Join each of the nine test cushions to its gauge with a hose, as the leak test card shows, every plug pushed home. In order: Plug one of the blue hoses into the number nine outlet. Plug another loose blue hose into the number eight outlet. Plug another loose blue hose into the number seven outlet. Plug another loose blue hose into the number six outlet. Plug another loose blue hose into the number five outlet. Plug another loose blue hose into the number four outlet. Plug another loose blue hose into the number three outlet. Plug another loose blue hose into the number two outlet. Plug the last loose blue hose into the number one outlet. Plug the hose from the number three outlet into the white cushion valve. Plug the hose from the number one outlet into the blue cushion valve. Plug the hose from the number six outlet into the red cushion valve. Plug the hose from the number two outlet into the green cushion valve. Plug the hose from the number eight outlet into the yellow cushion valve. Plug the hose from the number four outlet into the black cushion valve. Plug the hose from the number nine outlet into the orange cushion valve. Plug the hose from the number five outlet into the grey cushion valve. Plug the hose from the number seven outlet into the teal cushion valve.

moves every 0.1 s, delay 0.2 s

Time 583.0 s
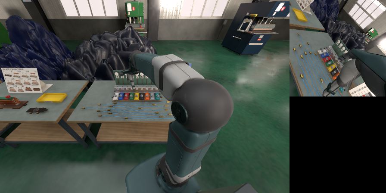C542 R476595387499600500463500593096t515488623i521606624m504606625e525534280 E478542

hold
Rm500498500
Ri498500500m500481499
Ri496500500m500456485
Ri495500500m501446462
Rm502460457
Ri498500500m502484470
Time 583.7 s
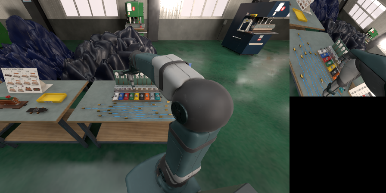C542 R476595387499600500463500593080t515488623i517606624m504560608e525534280 E478542

Rm501496488
Rm500499494
Rm500500495
B505500500
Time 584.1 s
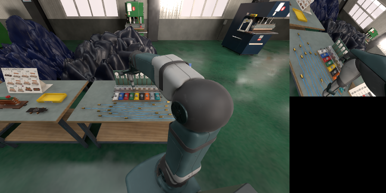C542 R476595387499600500463500593072t515488623i516605624m506543577e525534280 E478542

B518500500
B535500500
B547500500
B550500500
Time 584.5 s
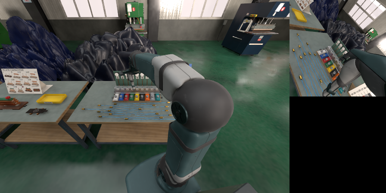C542 R476595387499600500463499593072t515488623i516605624m506544574e524534281 E478542

B544500500
B532500500
B515500500
B504500497
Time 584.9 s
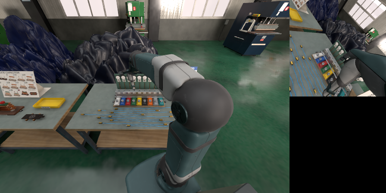C543 R476596386499600499463500593072t515488623i516606624m506544574e525534279 E478542

B500500492
B501500486
B502500479
B503500473
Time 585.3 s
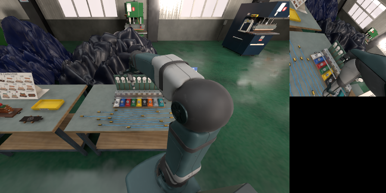C542 R476595387499600500463500593072t515488623i516606624m506544574e525534280 E478542

R501499500 B503500468
B503500463
B504500457
R501500500 B505500452
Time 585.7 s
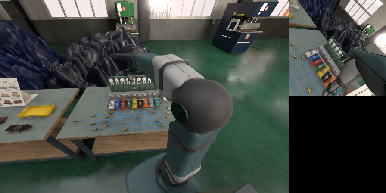C542 R476595387499600500463500593072t515488623i516606624m506544574e524534280 E478542

B506500447
B506500442
B507500437
B507500434
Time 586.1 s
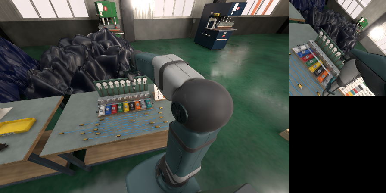C542 R476595387499600500463500593072t515488623i516606624m506544574e525534280 E478542

B507500430
B507499426
R501500500 B508499422
B509499419
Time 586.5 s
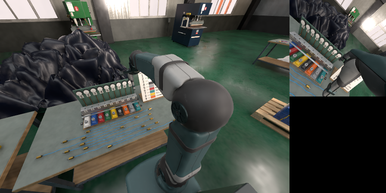C542 R476595387499600500463500593072t515488623i516606624m506544574e525534280 E478542

B509499417
R501500500 B509499415
B509499413
B509499411
